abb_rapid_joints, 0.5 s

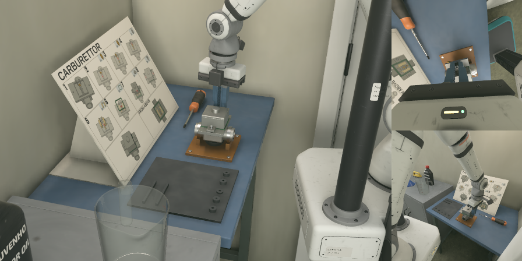R joints -57 25 116 0 39 -99, 313 395 87, 0 1 -100, -41 -91 -1, 8. Torso joints 520. Base. Camera -892 428 699, 87 2 -49, 3 -100 2
MoveAbsJ [-57.3,24.9,115.5,0.1,39.2,-98.5], vmax, fine, tool0;
g_MoveTo 7.9;
Set_torso [520.4];
Set_base [0.0,0.0,0.0];

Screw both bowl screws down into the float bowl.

MoveAbsJ [-57.2,24.9,115.7,0.6,39.2,-80.6], vmax, fine, tool0;
g_MoveTo 22.9;
